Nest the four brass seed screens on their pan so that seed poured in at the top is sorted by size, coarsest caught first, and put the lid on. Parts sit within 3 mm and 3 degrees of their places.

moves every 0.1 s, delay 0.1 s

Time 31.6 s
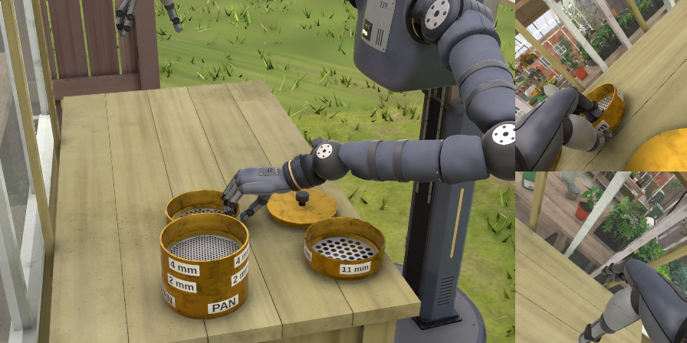C527 R442596605500600500405500469096t515488623i521606624m504606625r487607622l472604602e478581685 L491667533458591505590542489005t515465625i521443626m504447626r487447622l473439609e601613490

Lt500490497i499510498m500501499l500501500
Lt501484495i499512497m500501498r501503499
Lt501482494i499512496m500502499r501504498l500501500
Lm500502499
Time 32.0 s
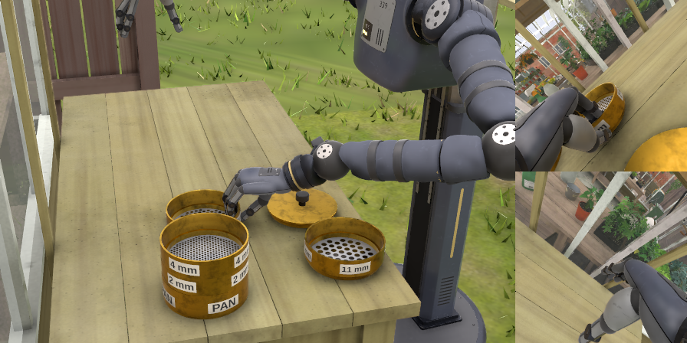C527 R442596605500600500405500469096t515488623i521606624m504606625r487607622l472604602e478581685 L491667533458591505590542489002t515464624i521446626m504448624r487450622l472440609e601613490

L500498500
L500495500l500502500
L499488500
L499478499
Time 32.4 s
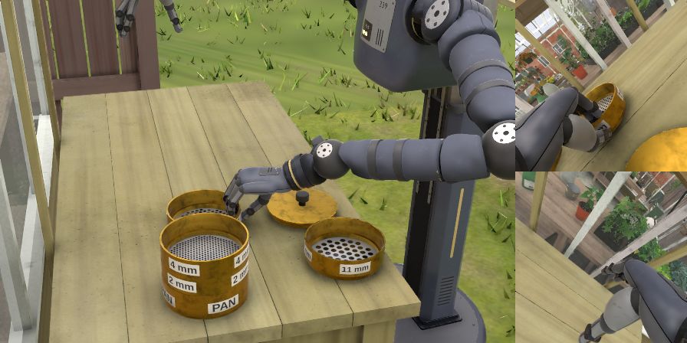C527 R442596604500600500405500469096t515488623i521606624m504606625r487607622l472604602e478581685 L491666532459591505591541489002t515464624i521446626m504449624r487450622l472441610e601611490

L500467497500499501500
L501458494500498501500
L501453492501497501500
L500452490501496501500
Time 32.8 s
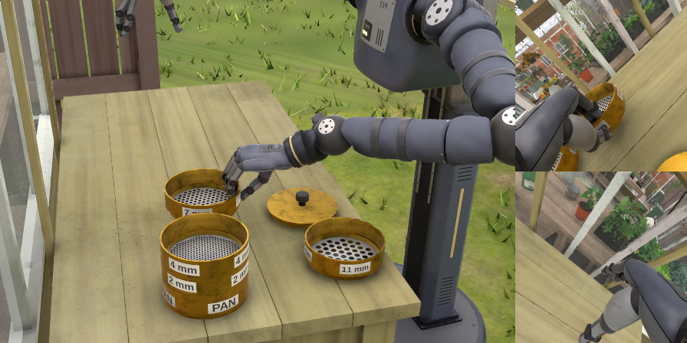C527 R442596604500600500405500469096t515488623i521606624m504606625r487607622l472604602e478581685 L491649530459591504591541492002t516464624i521446626m504449624r487450622l472441610e603602487

L500453488500496501500
L501456484500495500500
L501468473500490499500t501483494l501502499
L501481463500486499500
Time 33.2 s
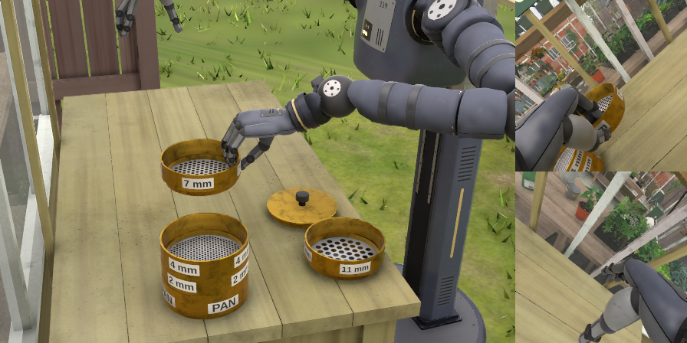C527 R442596604500600500405500469096t515488623i521606624m504606625r487607622l472604602e478581685 L491632522460592501592540502001t516464624i521446626m504449624r487450622l473441609e605594486

L501492458501485499500
L501496456501484499500
L501500457500484499500l499500500
L501501459500485499500
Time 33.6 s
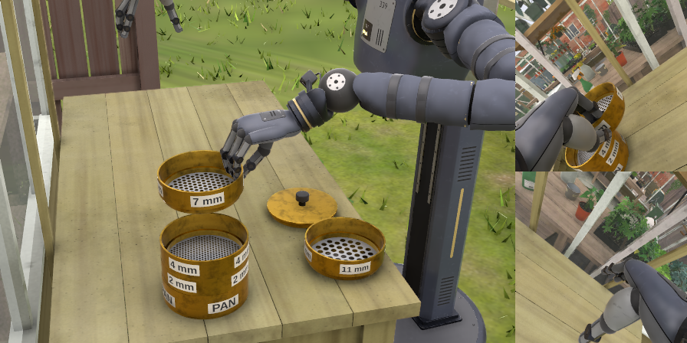C527 R442596604500600500405500469096t515488623i521606624m504606625r487607622l472604602e478581685 L492630503463593493590537524001t516464624i521446626m504449623r487451622l473442609e608591486

L501503465500487499500
L501505473500489500500
L501504485
Lt500483494i499510497l501501500
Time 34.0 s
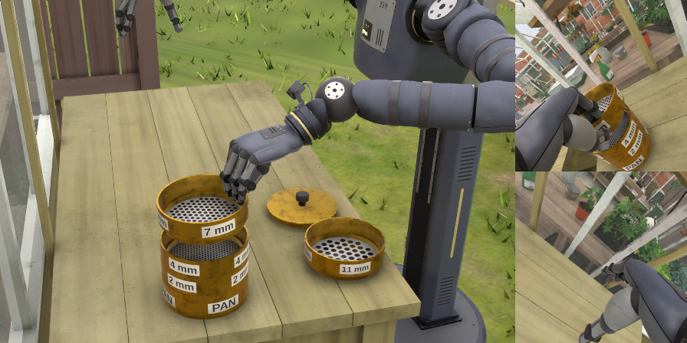C527 R442596604500600500405500469096t515488623i521606624m504606625r487607622l472604602e478581685 L492633490466593489585536538001t516464624i521446626m504449623r487451622l472442609e608591486

hold
hold
hold
hold
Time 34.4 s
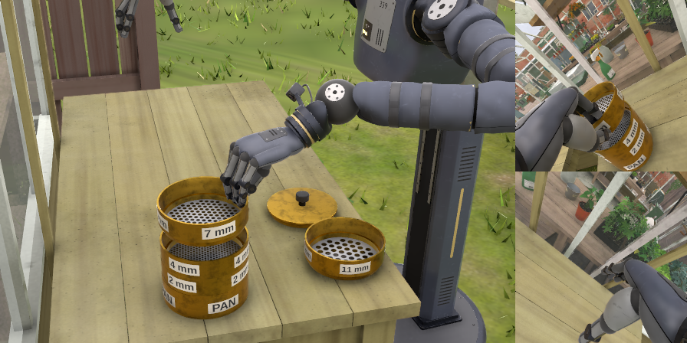C527 R442596604500600500405500469096t515488623i521606624m504606625r487607622l472604602e478581685 L492633490466593489586536537002t515464625i521446627m504449623r487451622l473442609e608591486

L500498501
hold
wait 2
L501504499499500498500
L501509498500500495500
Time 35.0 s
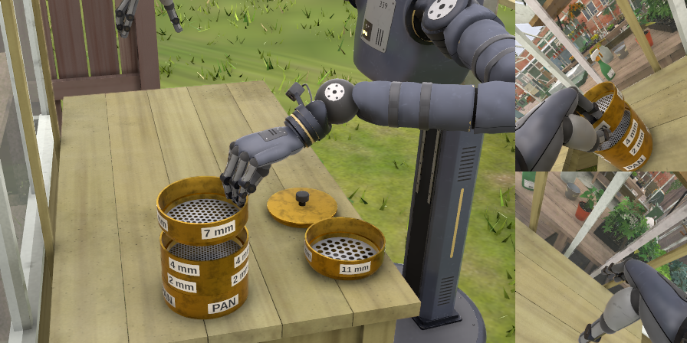C527 R442596604500600500405500469096t515488623i521606624m504606625r487607622l472604602e478581685 L492633491466593489586536537002t515464625i521446627m504449623r487451622l473442609e608592486

L500510498
L499509500
L500508500498500502500
L500508500497500504500
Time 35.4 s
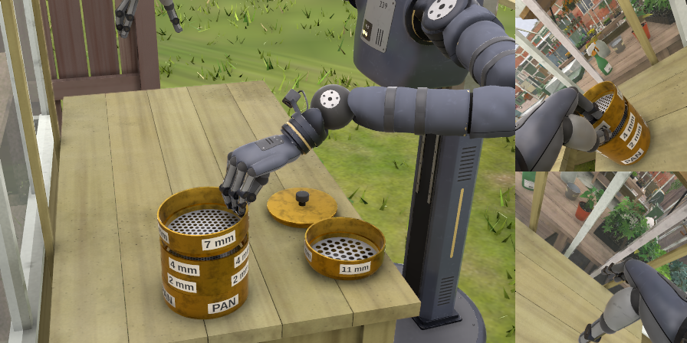C527 R442596604500600500405500469096t515488623i521606624m504606625r487607622l472604602e478581685 L492638490470595489587532537002t515465625i521446626m504449623r487451622l473442609e607594486

L501508501496499504500e501499500
L501508502497500504500
L501503501498500503500
hold
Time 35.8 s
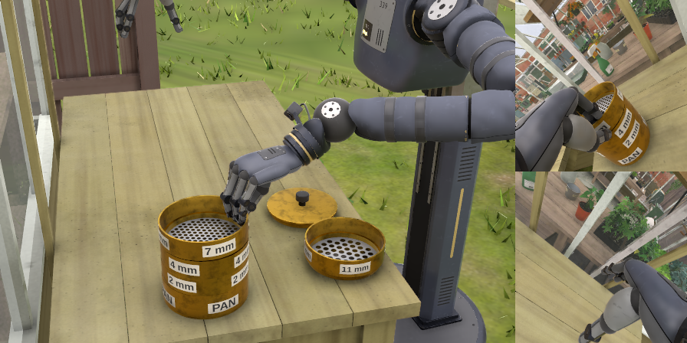C527 R442596604500600500405500469096t515488623i521606624m504606625r487607622l472604602e478581685 L492642490466593485585537536002t515465625i521446626m504449623r487451622l473442609e607593486

hold
hold
L500499501500500500500t500491497i500505498r500502499
L500498501t500499500i500501500r500501500l500501500
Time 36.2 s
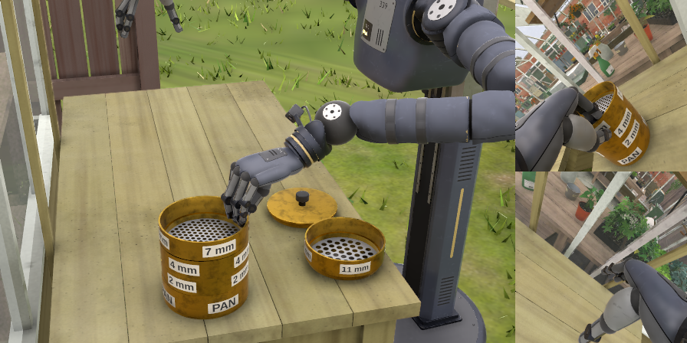C527 R442596604500600500405500469096t515488623i521606624m504606625r487607622l472604602e478581685 L492642490466593485585538536002t515465625i521446626m504449623r487451622l473442609e607593486

L500495500t500501500i500498500m500498500r500498500l500498500
L500491500t500502500i500497500m500497500r500497500l500497500
L500484501t500502499i500495500m500495500r500495500
L502476502t500505499i500489499m500491501r501492500l500492500
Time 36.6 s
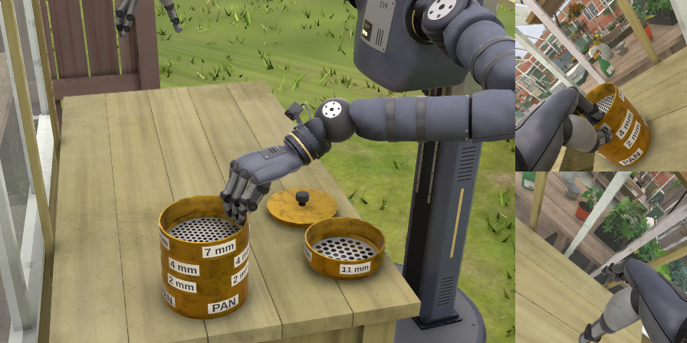C527 R442596604500600500405500469096t515488623i521606624m504606625r487607622l472604602e478581685 L492639490466593485585537537008t515469625i521445627m504447623r487449622l473440609e608593486

L512472503500503500500t500511499i500487499m500486502r500482500l500488500
L523473504500507500500t500508500i500487499m500488502r500485500l500491500
L536489507500511501500t500503500i500493499m500492501l500495500
L546506509500513502500t500499500i500498499
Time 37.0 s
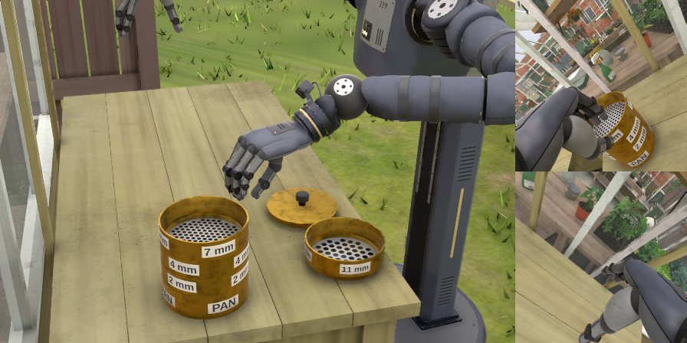C527 R442596604500600500405500469096t515488623i521606624m504606625r487607622l472604602e478581685 L499628491464592487587538530031t515478624i521431626m504433625r487432622l472429609e619582488

L551515510500514501500
L551518511500515501500t500499500
L551520511500515501500
L551521511501515500500
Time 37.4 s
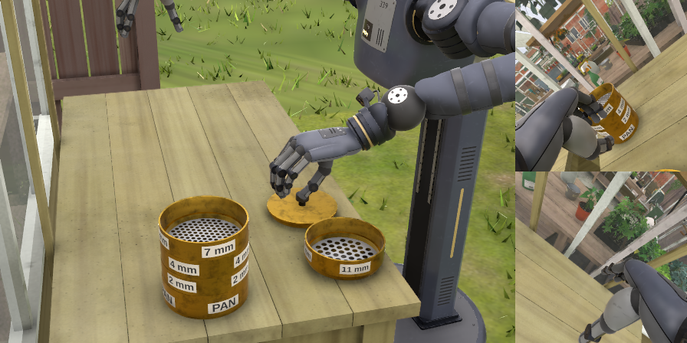C527 R442596605500600500405500469096t515488623i521606624m504606625r487607622l472604602e478581685 L520635496460591494591540511031t515476624i521431625m504431625r487430622l472428609e637567497

L551521510501514500500
L550522509501514501500
L549523509500514501500
L547525509500514500500
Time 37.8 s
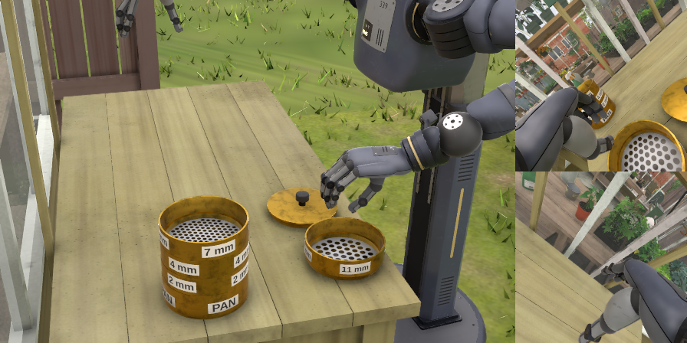C527 R443596604500600500405500469096t515488623i521606624m504606625r487607622l472604602e478581685 L542644501458591504590542492030t515476624i521431625m504431625r487430622l472428609e651568508

L538524507500512500500
L528520505501509500500
L515512502
hold
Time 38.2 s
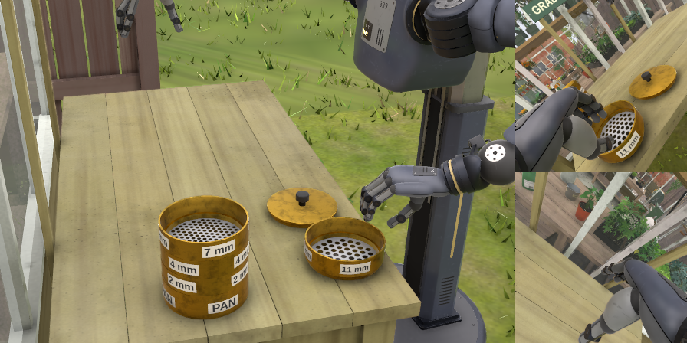C527 R442596604500600500405500469096t515488623i521606624m504606625r487607622l472604602e478581685 L557652504458590511588543478030t515476624i521431625m504431625r487430622l472428609e654568511

L500501500
hold
L499502500t500496500i500504500m500505500r500505500l500504500
L499511499t500495500r500506500l500505500
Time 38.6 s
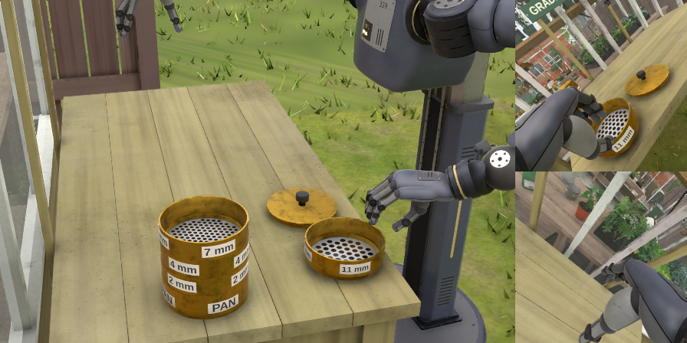C527 R442596605500600500405500469096t515488623i521606624m504606625r487607622l472604602e478581685 L558653504459591511588543478030t515476624i521431625m504431625r487431622l472428609e654569511

L499521499499501500500t500495500i500504500m500505500r500506500l500505500
L500526499t500496500i500505500m500506500r500506500l500506500
L500527500t500496500m500505500r500506500l500506500
L500521500t500496500i500505500m500506500r500506500l500506500
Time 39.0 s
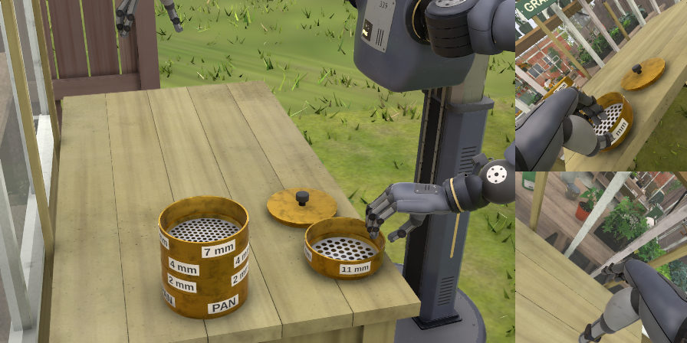C527 R442596604500600500405500469096t515488623i521606624m504606625r487607622l472604602e478581685 L557662504459591511588542477017t515470624i521437625m504438626r487439622l472435610e651576507

L500513500t500496500i500505500m500506500r500506500l500506500
L500506500t499496500i500505500m500506500r500506500l500506500
L501503500t499496500i500505500m500506500r500506499l500501500
L501501500i500505500m500505500
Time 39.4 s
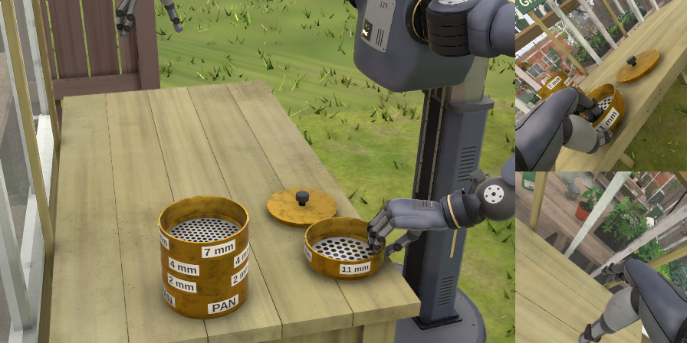C527 R442596605500600500405500469096t515488623i521606624m504606625r487607622l472604602e478581685 L557667504459591511587542477006t515465624i521443625m504446626r487446622l472441610e650578506

Lt500501500i500505500
Lt501495499i500503499m500501499r500503500l500503499
Lt501489496i499505497m500501498
Lt501484495i499507497m500502498
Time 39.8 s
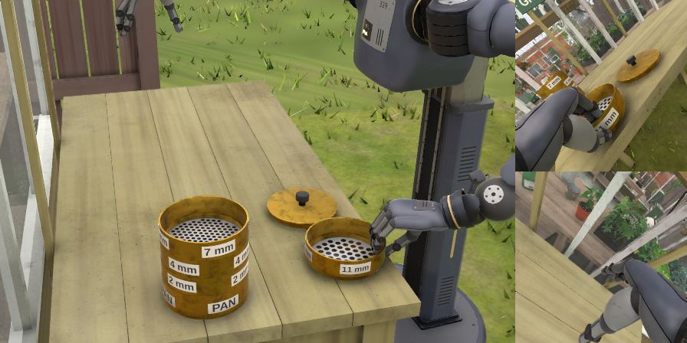C527 R442596605500600500405500469096t515488623i521606624m504606625r487607622l472604602e478581685 L557667504459591510588542477003t515465625i521445626m504450625r487450622l472441609e650578506

Lr501503499
Lm500502499r501504498
L500498500i500507497
L500494500r501503499
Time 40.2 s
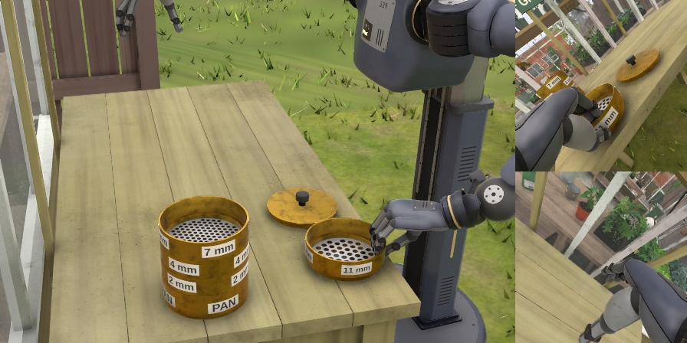C527 R442596604500600500405500469096t515488623i521606624m504606625r487607622l472604602e478581685 L557667504459591510588542477000t515463624i521445625m504450624r487451622l472442609e650578506

L500487500
L498480500
L491469497500501500500
L483458493500502500500
